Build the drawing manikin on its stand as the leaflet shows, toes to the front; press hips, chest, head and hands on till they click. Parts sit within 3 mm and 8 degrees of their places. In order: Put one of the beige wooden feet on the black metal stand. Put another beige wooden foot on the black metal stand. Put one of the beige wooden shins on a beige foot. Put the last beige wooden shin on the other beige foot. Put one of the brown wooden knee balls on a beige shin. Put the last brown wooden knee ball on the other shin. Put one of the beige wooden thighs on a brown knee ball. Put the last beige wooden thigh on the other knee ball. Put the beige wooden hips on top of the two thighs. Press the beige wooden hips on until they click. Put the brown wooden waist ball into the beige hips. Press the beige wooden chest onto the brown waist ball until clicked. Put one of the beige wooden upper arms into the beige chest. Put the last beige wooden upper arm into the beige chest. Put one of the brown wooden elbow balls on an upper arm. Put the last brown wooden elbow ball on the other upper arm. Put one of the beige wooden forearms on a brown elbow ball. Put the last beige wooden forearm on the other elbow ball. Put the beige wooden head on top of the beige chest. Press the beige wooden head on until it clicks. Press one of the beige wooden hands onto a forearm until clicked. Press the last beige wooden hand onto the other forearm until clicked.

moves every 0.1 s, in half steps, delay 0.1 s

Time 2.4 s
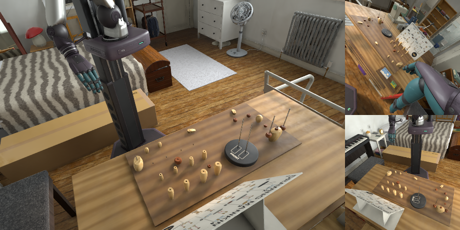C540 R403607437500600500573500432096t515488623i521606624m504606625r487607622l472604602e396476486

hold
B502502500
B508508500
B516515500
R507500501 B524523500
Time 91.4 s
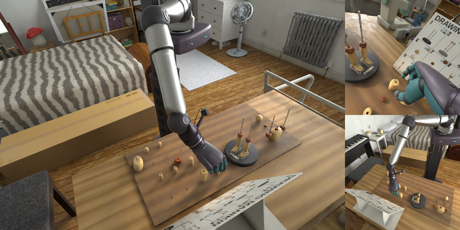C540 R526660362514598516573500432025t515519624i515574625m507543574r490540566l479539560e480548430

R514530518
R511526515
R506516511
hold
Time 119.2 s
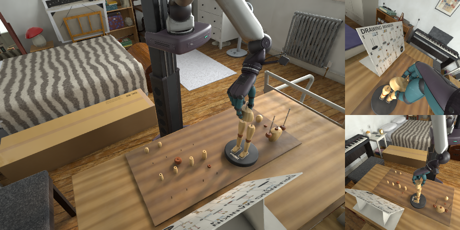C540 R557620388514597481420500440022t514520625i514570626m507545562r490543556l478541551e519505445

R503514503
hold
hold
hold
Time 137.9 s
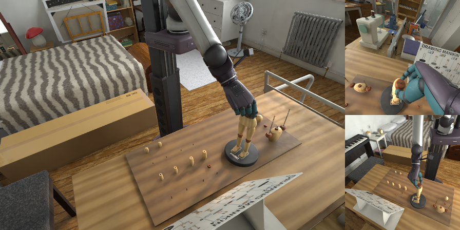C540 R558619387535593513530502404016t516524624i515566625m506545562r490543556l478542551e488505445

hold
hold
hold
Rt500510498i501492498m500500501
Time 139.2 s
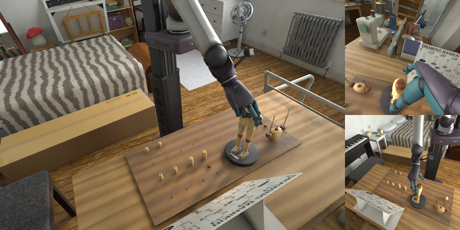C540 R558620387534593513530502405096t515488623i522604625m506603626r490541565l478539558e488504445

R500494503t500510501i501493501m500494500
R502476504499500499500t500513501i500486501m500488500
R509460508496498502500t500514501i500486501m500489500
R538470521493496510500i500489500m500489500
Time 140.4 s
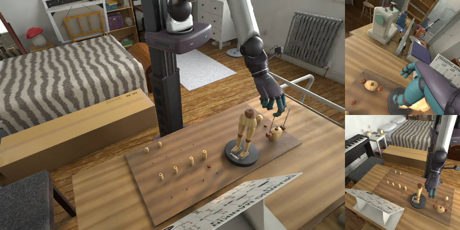C540 R586626399506600503539501408057t515509625i523582626m506581625r490540566l479539559e550501465

R593558541486490528500t500504500i500497500m500498500r500500499
R572556533488492522500t500501500i500500499m500501500r500500501l500499500
R542550519i500501500r500499500
R518540510r500500501
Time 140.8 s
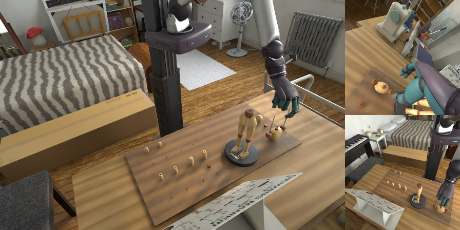C540 R600636406491599496544501410053t515513625i523580625m506581625r490540566l479539560e573515482

R503526503r500500499
Rr500501500
hold
R496500502
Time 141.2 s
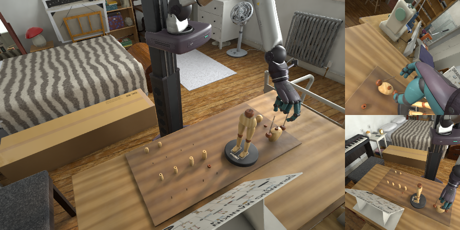C540 R601641406489599495545500411054t515512625i523582626m506581625r490540566l479539560e575518483

hold
hold
R496510499
R494526500
R494544500
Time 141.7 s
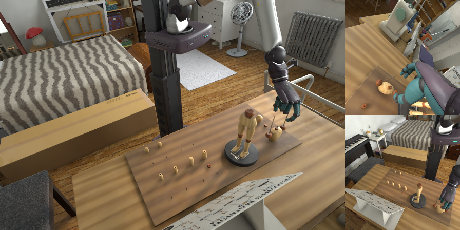C540 R601642407489599495545500411054t515512625i523582626m506581625r490541566l479539560e575519482

R497556500
R497564500
R497566500
R497566500
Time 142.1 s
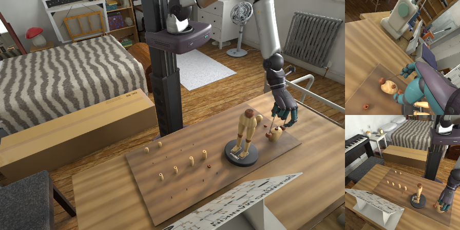C540 R601651406489599495545501411054t515512625i523582626m506581625r490541566l479539560e578527479

R497566500
R497562500e509556484
R497552500e506548487
R497536500e504534490
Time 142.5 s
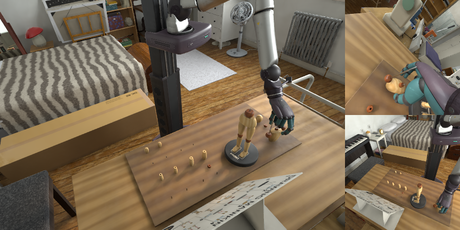C540 R601662407489599495545501411054t515512625i523582626m506581625r490541566l479539560e579536477

R497518500e503520494
Re501508499
hold
R497500500
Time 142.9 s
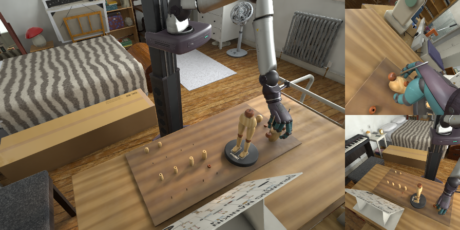C540 R601666406489599495545500411054t515512625i523582626m506581625r490541566l479539560e580538476

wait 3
R496498499
hold
R496498499
hold
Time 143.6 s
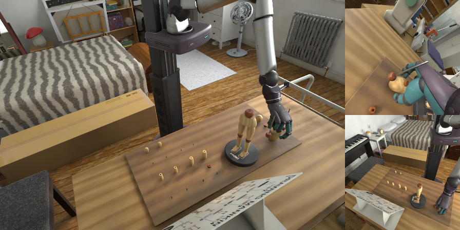C540 R601666406489599495545500411054t515512625i523582626m506581625r490541566l479539560e579538476

hold
Rt500505500i500495500m500495500
hold
Rt500505500i500495500m500495500
Rt500504500i500494500m500495500
Rt500504500i500494500m500495500
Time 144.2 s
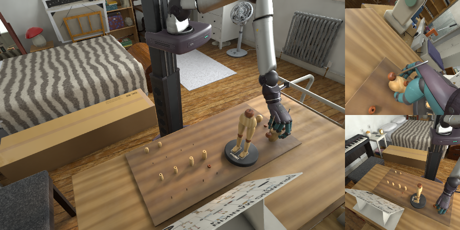C540 R601666406489599495545500411044t515517625i523576626m506576625r490541566l479539560e579538476

Rt500504500i500494500m500495500
Rt500504500i500494500m500495500
R497500500t500501500i500498500m500499500
Rt501514497i499493498m500494498r500500498l500501499
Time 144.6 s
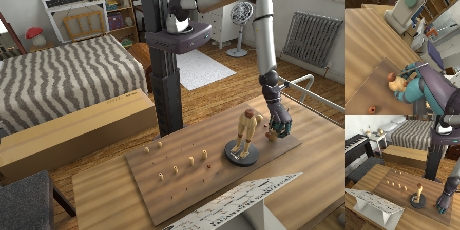C540 R601666406489599495545500411036t515519625i524570626m506571626r490541566l479539560e579538476

Rt502527492i499487496m500488495r500500497l501500497
Rt503534488i498483495m500484494r500500497l501501497
Ri498483495r500500497
Rt503533489i498481495m499483494r500500497l501500498
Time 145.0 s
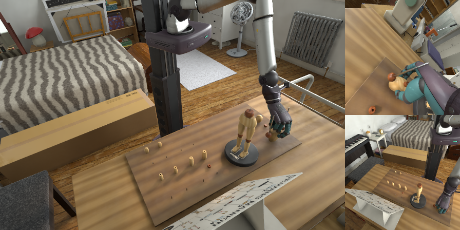C540 R601666406489599495545500411033t516522624i524569626m506571625r490541563l479540557e579538476

Rr500500497l500500498
Rr500500497l500500498
hold
Rt503534488i497482494r500501497l500501498
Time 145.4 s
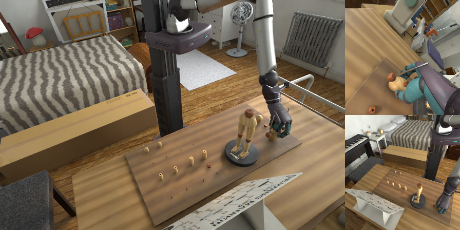C540 R601666406489599495545500411033t516522624i524569626m506571625r490540560l479540554e579538476

R497486500
R497466500
R493442499497494503500r499501498l500501498
R484424497493484507500
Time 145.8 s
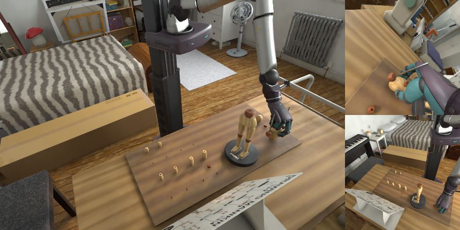C540 R600662406489599495545500411033t515522624i524569626m506571625r490542557l478541552e579534477

R477422493492474512500
R470428492491466516500
R466438490490460518500
R463442488488458516500
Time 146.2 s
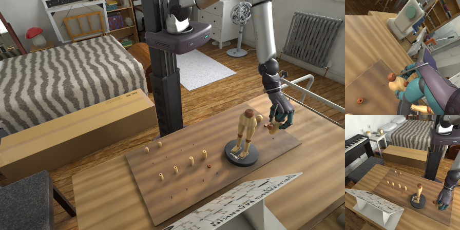C540 R596650405482598487560500420033t515522624i524569626m506570625r490542556l478541551e573523475

R461444489488456513500
R460444488486454512500
R458446489488454511500
R457446488489454509500e407442445
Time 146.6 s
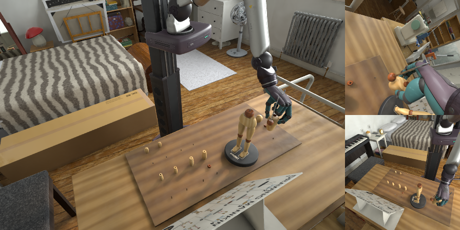C540 R590640402480594474579500439033t515522624i524569626m506570625r490542556l478541551e563512468

R457444488492454506500e392444440
R455442487492454503500e380446439
R455442487494454500500
R454442488497452500500
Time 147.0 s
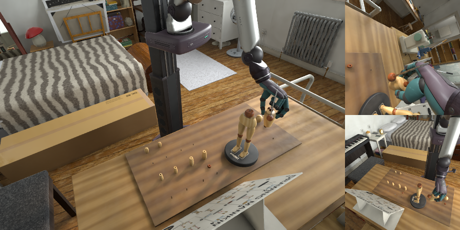C540 R583631400485592465592500462033t515522624i524569626m506570625r490542556l478541551e544503459

R455444487500454500500
R458450489503458500500e320490442
R461454489503462500500e305514442
R468468490503468500500e284556434
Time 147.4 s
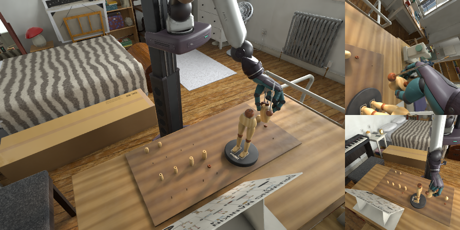C540 R577623398494593463599501487033t515522624i524569626m506570625r490542556l478541551e516500449

R472466486501474499500e266596436
R475462483501478499500e280618451
R475454483503480497500
R471452484506474497500
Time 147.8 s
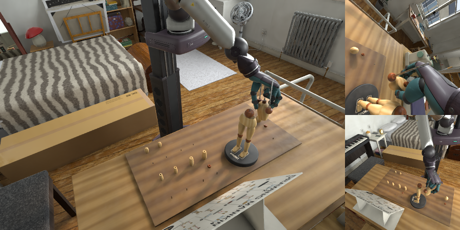C540 R573618395499593463600502501033t515522624i524569626m506570625r490542556l478541551e481515440

R467448486510466498500
R462444485514460499500
R461440484516456501500
R461442484517454502500
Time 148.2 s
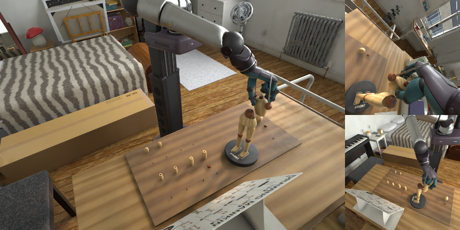C540 R567610393506595470598501521033t515522624i524569626m506570625r490542556l478541551e463535439

R462442485517454505500
R464446486520454508500
R467448486519456509500
R471460490519460509500
